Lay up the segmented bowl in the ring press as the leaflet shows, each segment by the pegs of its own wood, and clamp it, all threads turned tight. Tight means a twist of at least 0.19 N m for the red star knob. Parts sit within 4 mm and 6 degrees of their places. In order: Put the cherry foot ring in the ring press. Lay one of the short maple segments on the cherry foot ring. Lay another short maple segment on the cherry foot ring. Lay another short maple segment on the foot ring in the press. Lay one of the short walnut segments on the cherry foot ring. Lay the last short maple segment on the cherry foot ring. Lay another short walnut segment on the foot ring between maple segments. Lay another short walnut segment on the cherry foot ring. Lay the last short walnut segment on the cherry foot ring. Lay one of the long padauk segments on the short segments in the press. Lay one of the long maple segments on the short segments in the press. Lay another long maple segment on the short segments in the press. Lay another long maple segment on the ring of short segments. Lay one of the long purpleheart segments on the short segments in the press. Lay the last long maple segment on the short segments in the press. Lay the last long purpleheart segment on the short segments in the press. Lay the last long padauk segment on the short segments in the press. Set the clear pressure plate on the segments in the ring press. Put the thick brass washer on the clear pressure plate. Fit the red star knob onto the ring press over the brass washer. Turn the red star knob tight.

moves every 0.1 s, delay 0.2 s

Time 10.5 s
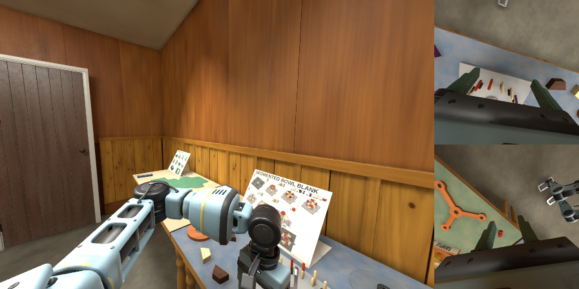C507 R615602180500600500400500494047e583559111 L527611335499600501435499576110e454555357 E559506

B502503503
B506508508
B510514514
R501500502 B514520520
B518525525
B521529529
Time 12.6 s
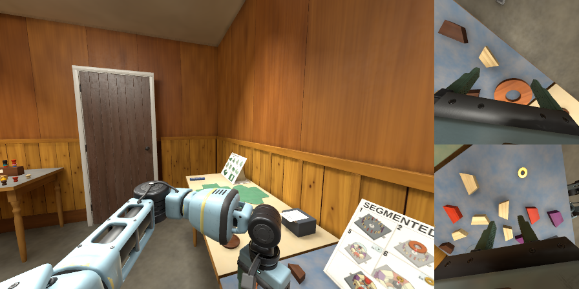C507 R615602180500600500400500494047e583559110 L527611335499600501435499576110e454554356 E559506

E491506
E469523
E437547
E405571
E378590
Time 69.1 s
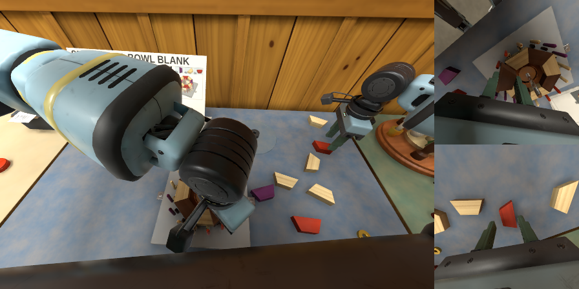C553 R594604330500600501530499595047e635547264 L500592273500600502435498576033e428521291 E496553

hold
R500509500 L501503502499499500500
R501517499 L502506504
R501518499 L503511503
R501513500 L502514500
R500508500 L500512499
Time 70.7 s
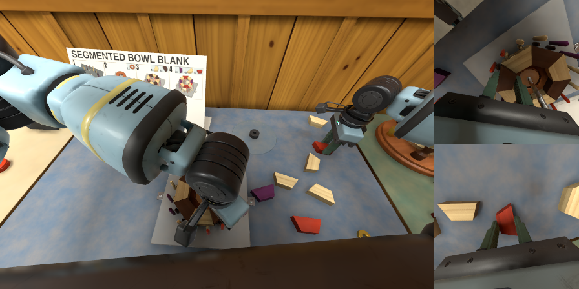C553 R595611330500600501530499595033e635549264 L500602275500600501434499575033e428528293 E496553

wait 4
L500500499
hold
hold
L501500499500500500510
hold
hold
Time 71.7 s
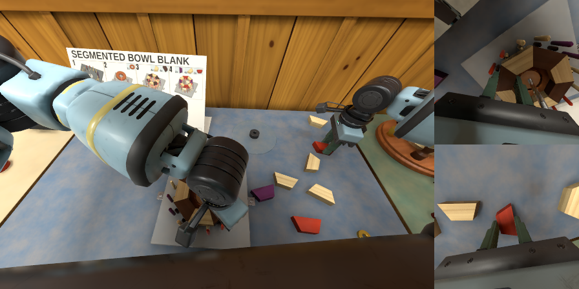C553 R595611330500600501530499595033e635549264 L500603275500600501434499575033e429528293 E496553

L500501499
hold
hold
R499491499500499500500 L500489500
R496482498500496500500 L499476500e497483496
R487480492500486500500e500492501 L499464500
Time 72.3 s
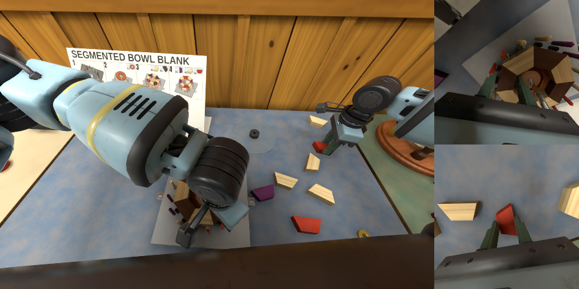C553 R595611329500600500530500596033e635549264 L500603275500600501434499575043e429528293 E496553

R477484485500475499500e499492502 L498458502500500500504
R468486480500465500500 L492465508499502500500
R463488477499458500500 L482477516499504500500
R460488476499456500500 L469488528500507500500
R459489475499456500500 L458496537500510500500
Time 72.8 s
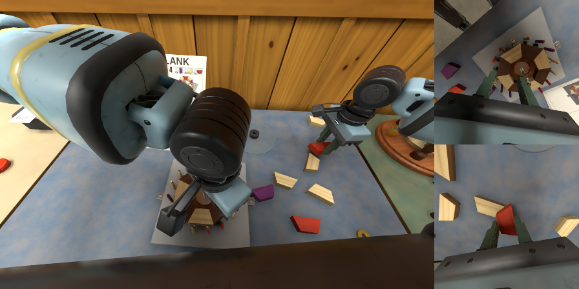C553 R583602322500600501486499599033e635547265 L498585277500600501436499576047e424518290 E496553

R459490475499455500500e489496516 L453503540500510501500
R460491475499455500500e487495518 L452507541500510501500
R460491475500455501500e485497519 L453510541500511500500
R460492475500455501500e482498521 L454510540501511500500
R460492475499455500500e479498524 L453511540501511501500
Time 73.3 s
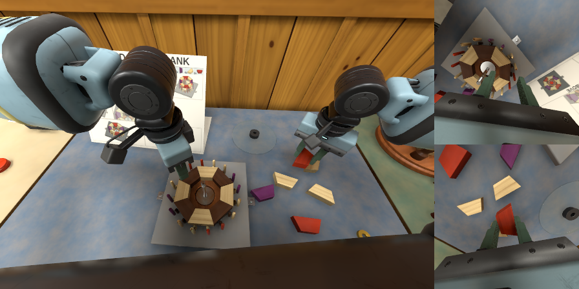C553 R561596309501600501416500554033e630545272 L474584297500600500450500587047e401523283 E496553

R460492475499455500500e474498526 L453512541500511501500
R460493476499456500500e471498527 L456512538500510501500
R460494476500456500500e467498527 L460510534501509501500
R460494475500455500500e462497527 L469507526501507500500
R460494475499455501500e459498525 L480505518501505500500
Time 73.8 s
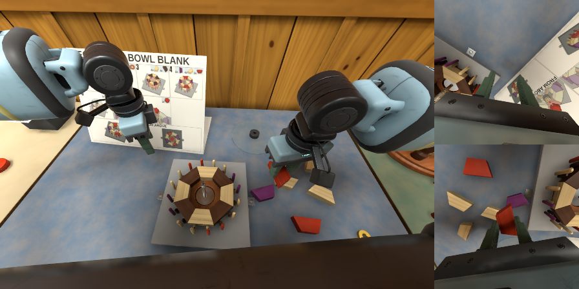C553 R539592295501600500404501471033e617544285 L449590318499600500468500595047e387530275 E496553

R461495475499456501500e457498522 L490503509
R461495475500456500500e453497521
R460497475500455500500e451499519
R460498475499455500500e448500515
R461498477499457501500e452500511 L501499501500500500500
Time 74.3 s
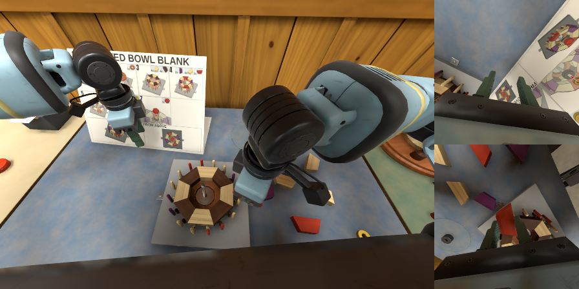C553 R517589281501600501459501409033e593542299 L441592325499600501474499597047e384532274 E496553

R465500479500462501500e456500507
R474502484500471500500
R483502489500480500500
R491502494499489501500
hold
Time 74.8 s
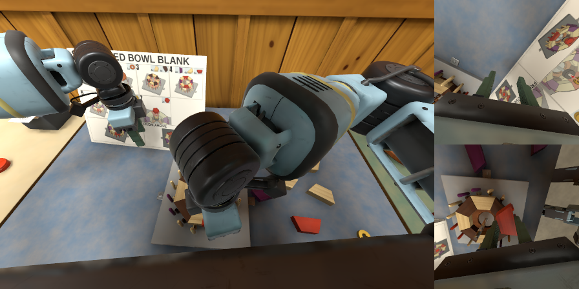C553 R499589270501600500527500404033e568542304 L441592325499600501474499597047e385532274 E496553

hold
hold
R501507503501501500500
R501514506
R500516505
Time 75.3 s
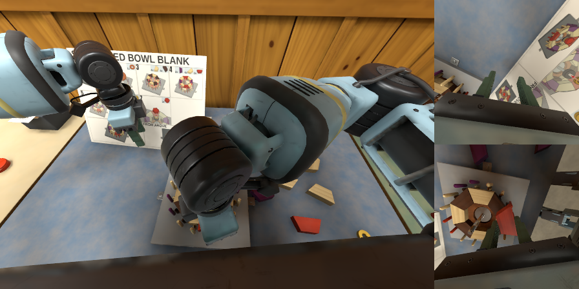C553 R497590269500600500533500406033e565543304 L441592325499600501474499597047e385532274 E496553

R500515502
R500511500
R500507499500500500510
hold
hold
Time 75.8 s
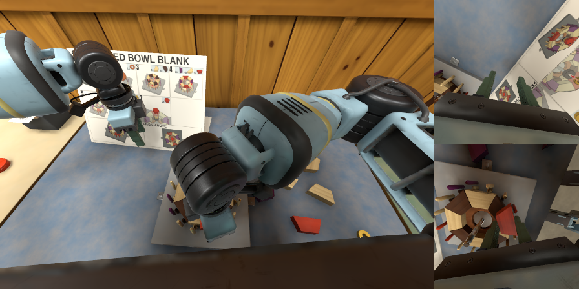C553 R497597271501600501532500405034e566548304 L441592325499600501474499597047e385532274 E496553

hold
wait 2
R500490500
R502481500
R508483504500503500500
R517491509500507500504
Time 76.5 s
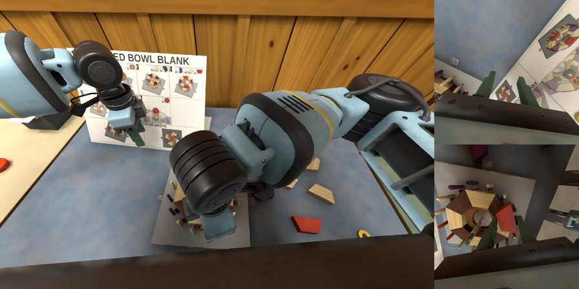C553 R497595270500600500532500405043e566547304 L441592325499600501474499597047e385532274 E496553

R531501516500512500500 L500500500
R544508522500516500500
R551512525500519500500
R553514527500521500500e565505476
R553515527500521500500
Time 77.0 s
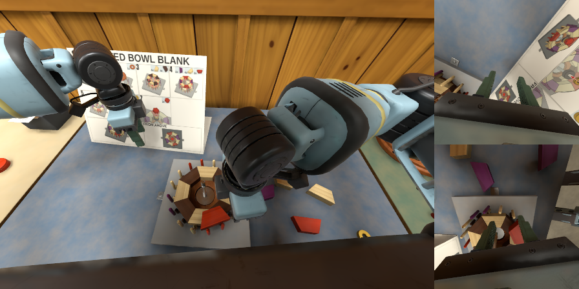C553 R513594279500600501512501401047e583546302 L441592325499600501474499597047e384532274 E496553

R554515527501520500500
R551514526500519500500
R546512524500518499500
R536509519501514499500
R524506512501509500500
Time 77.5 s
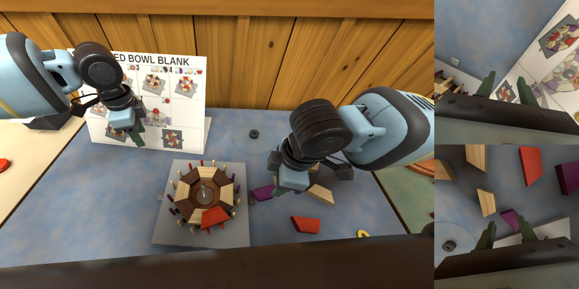C553 R542602293500600500474500403047e616550285 L441592325499600501474499597047e384532274 E496553

R512503506500505500500
hold
hold
hold
hold
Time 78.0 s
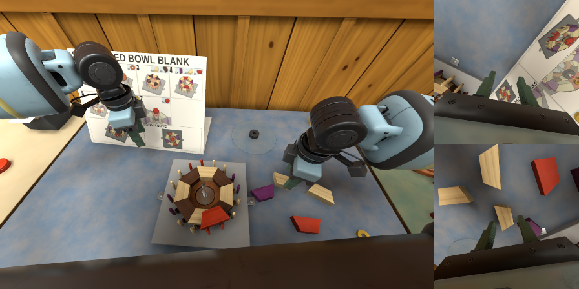C553 R551604298500600501462501407047e625550276 L441592325499600501474499597047e384532274 E496553

R500509500
R500518500500499500500
R500519500
R500515500e498503501
R500509499
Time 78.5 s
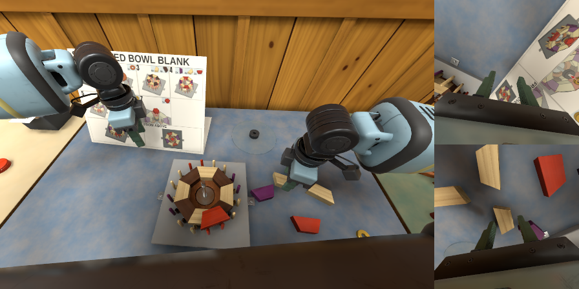C553 R551609298500600501463501407047e625552276 L441592325499600501474499597047e385532274 E496553

hold
hold
R500500500500500500460
R500500500500500500460
R500500500500500500460
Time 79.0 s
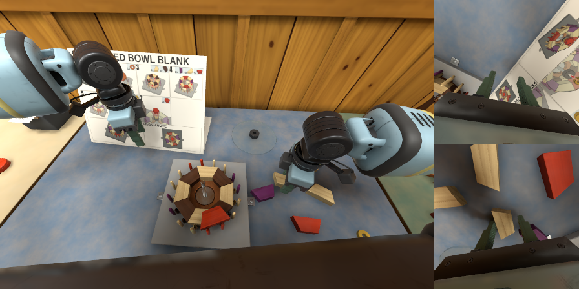C553 R551612298500600501463501407047e625553276 L441592325499600501474499597047e384532274 E496553

R500500500500500500466
hold
hold
R499489500
R495477501
R482469502500501500500
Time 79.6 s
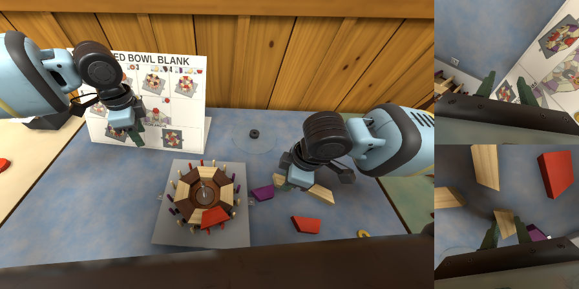C553 R551612298500600501463501407033e625553276 L441592325499600501474499597047e384532274 E496553

R466467502
R453470503500502499500
R446475504500503499500e449487538
R442480504500503500500e445487534
R441485504500503501500e444490528
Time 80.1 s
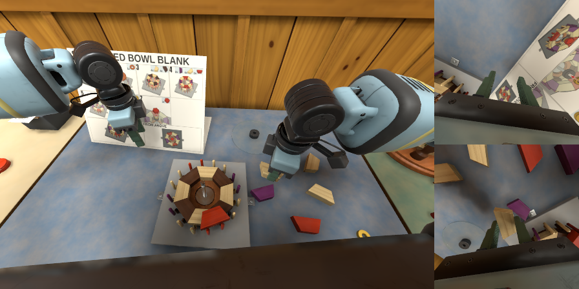C553 R535595299501600501461501408033e613548288 L441592325499600501474499597047e384532274 E496553

R443490504500503501500
R448494504500502500500
R460500503500501500500
R474504502
R488503501500501501500
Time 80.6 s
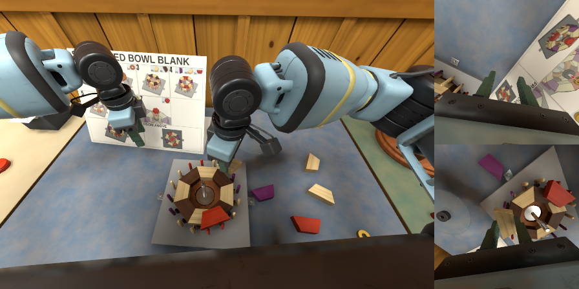C553 R504589301501600500456501410033e583543302 L441592325499600501474499597047e385532274 E496553

hold
hold
hold
R500508501
R500515502
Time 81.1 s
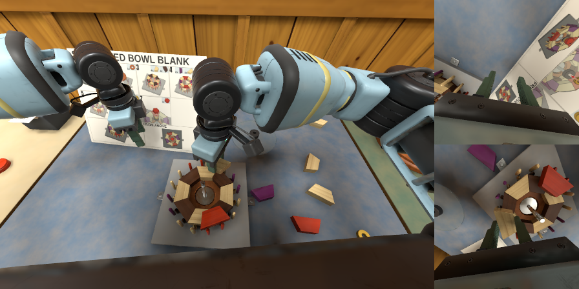C553 R500590301501600500455500411033e576544303 L441592325499600501474499597047e384532274 E496553

R501517502
R501516501501500500500
R500512500
R500507501500500500510
hold
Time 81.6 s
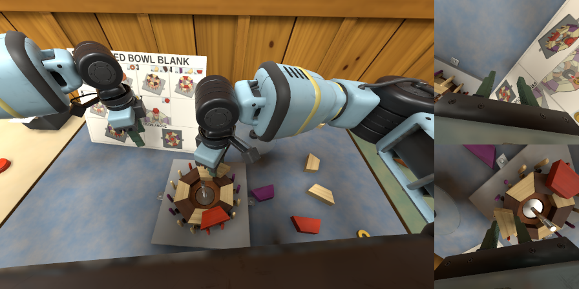C553 R500598302501600501455501411033e576548303 L441592325499600501474499597047e384532274 E496553

hold
hold
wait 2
R500489500
R502480499e501486501
R509483498
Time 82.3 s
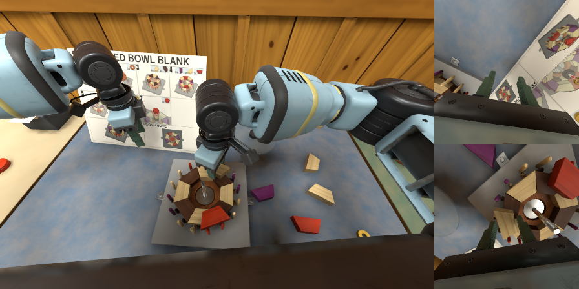C553 R500598302501600500455501411043e576549303 L441592325499600501474499597047e384532274 E496553

R520491496500501500504
R537499494
R551505492500502500500
R558508490500503500500
R560510489500503500500e561503471
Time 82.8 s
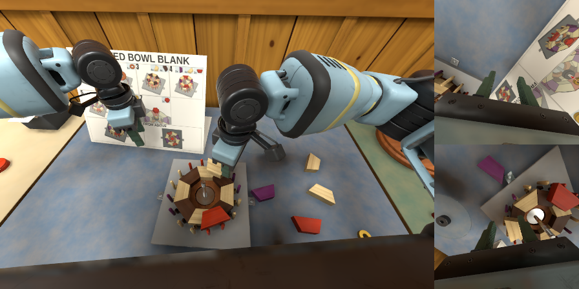C553 R512592300500600501454501411047e586544301 L441592325499600501474499597047e385532274 E496553

R561511489e561503464
R562511490499502500500e558503457
R562512489499503499500e554502452
R561511489500503499500e550499446
R558510490500503500500
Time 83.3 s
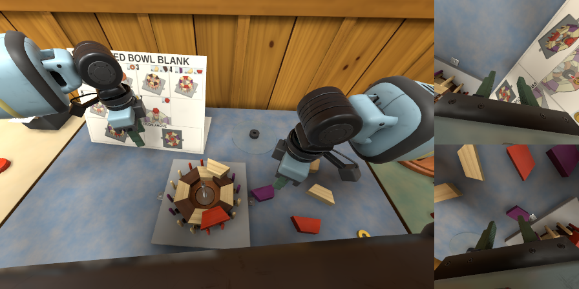C553 R546598294500600501450500413047e618547284 L441592325499600501474499597047e384532274 E496553

R553510491500502500500
R541508494
R528505496500501499500
R514502498
hold
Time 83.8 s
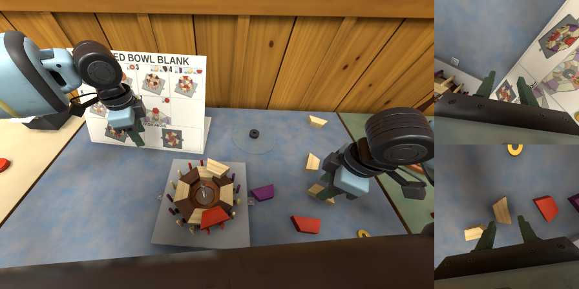C553 R573603290500600501447501415047e640546255 L441592325499600501474499597047e384532274 E496553

hold
hold
R500509500500501500500
R500518499500502500500
R500519499
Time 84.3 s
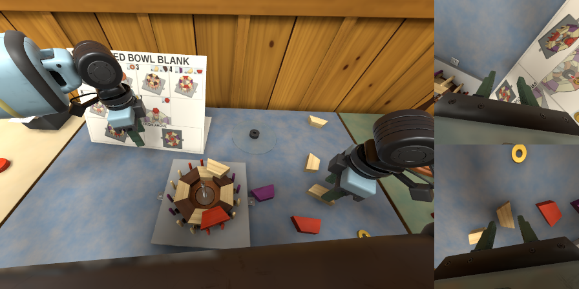C553 R575604289501600501446501416047e642546251 L441592325499600501474499597047e384532274 E496553

R500515500
R500508500
hold
hold
R500500500500500500460
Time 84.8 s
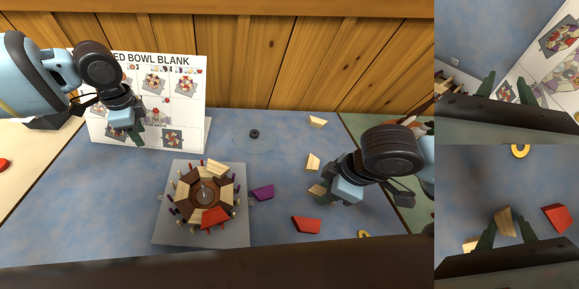C553 R575612289501600501445501417047e642548251 L441592325499600501474499597047e384532274 E496553

R500500500500500500460
R500500500500500500460
R500500500500500500466
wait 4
R499492500
R495483499500497500500
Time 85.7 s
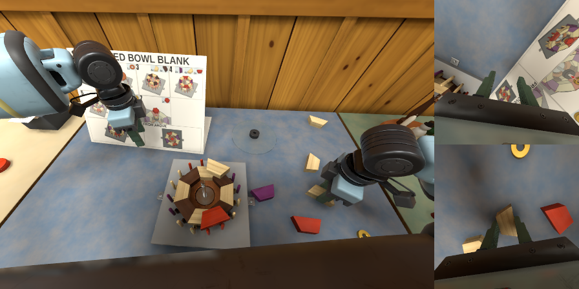C553 R575612289501600501445501417033e642548251 L441592325499600501474499597047e384532274 E496553

R482480497500487500500
R468481496500476499500e484497534
R453480494500466499500
R444479492499460500500
R439480491499456500500
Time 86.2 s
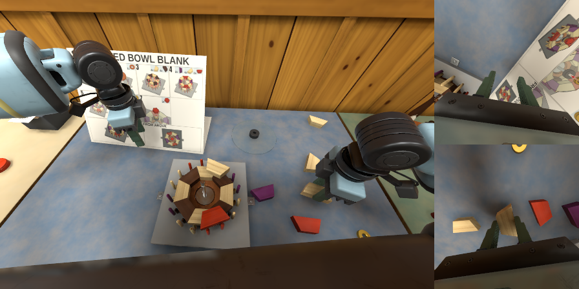C553 R565603288501600501468502405033e638547258 L441592325499600501474499597047e384532274 E496553

R438481491499455500500e443493559
R438483492499456500500e438490552
R438484492500455501500e434491543
R440487491500457501500e433494534
R444491492500460501500e438496526
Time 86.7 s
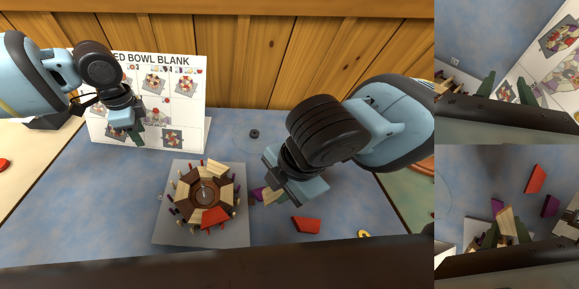C553 R531592283502600501549500413033e610544290 L441592325499600501474499597047e385532274 E496553

R457497494499469500500e452499516
R471501496500479500500e469501509
R486502498500490501500e485501503
hold
hold
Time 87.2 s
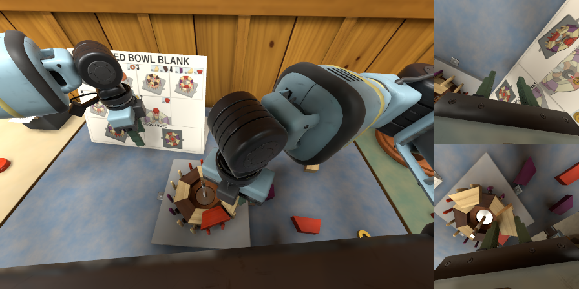C553 R508590279502600501589499455033e581542302 L441592325499600501474499597047e385532274 E496553

hold
R500504502
R500509504500499501500
R501513503
R501514501
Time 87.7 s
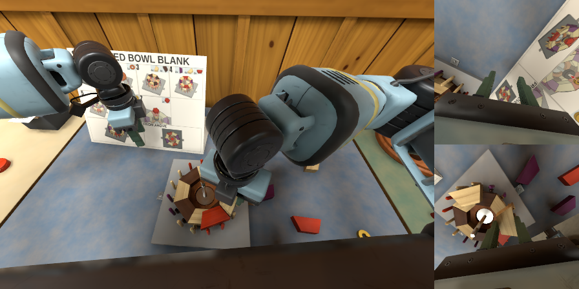C553 R508591280501600501590500456033e580543302 L441592325499600501474499597047e385532274 E496553

R500512499
R499508497
R499506498
R500504499500500500510
hold
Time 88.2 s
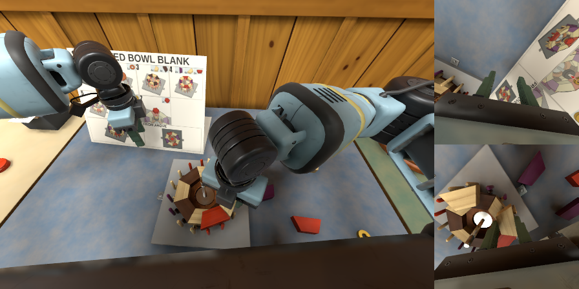C553 R508597280500600501590500456033e581547302 L441592325499600501474499597047e384532274 E496553

hold
hold
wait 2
R500489500
R501480500
R509483504
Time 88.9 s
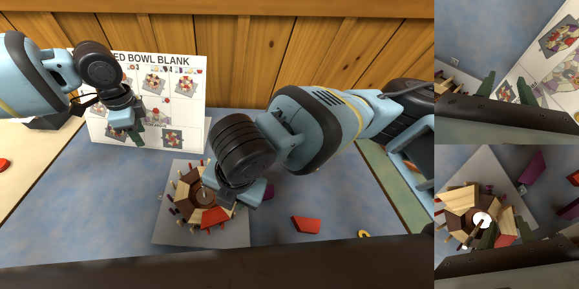C553 R508597280500600501590500456043e581548302 L441592325499600501474499597047e384532274 E496553

R520492509500500500504
R535500517500501500500
R547506523
R554509526500501500500e559503472
R556511527500502500500e559502466
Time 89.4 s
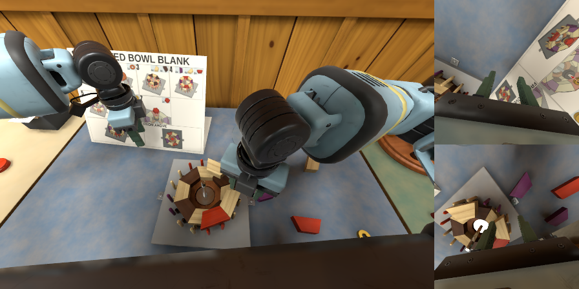C553 R519592285500600501590500456047e591545299 L441592325499600501474499597047e385532274 E496553

R557512527e553503462
R557512527501501500500e546504460
R557512528501502500500e540502460
R557512527e533501462
R554511526501501499500e526499467
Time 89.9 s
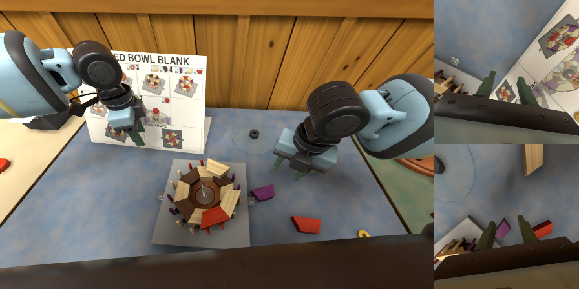C553 R550598300500600501588501453047e622547280 L441592325499600501474499597047e384532274 E496553

R550511524
R538508519500501500500
R526504513500501500500
R513502507
hold
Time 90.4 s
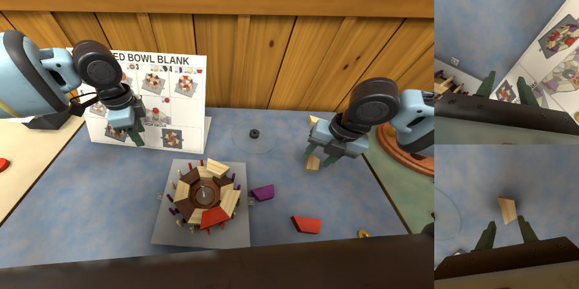C553 R576603312500600501587501451047e635547264 L441592325499600501474499597047e384532274 E496553

hold
hold
hold
R500509499
R500518498500500499500
R500519498
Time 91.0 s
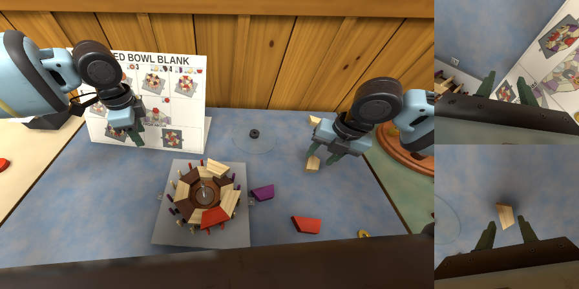C553 R578604314500600501587501451047e636547262 L441592325499600501474499597047e384532274 E496553

R500514500
R500508500
hold
hold
R500500500500500500460
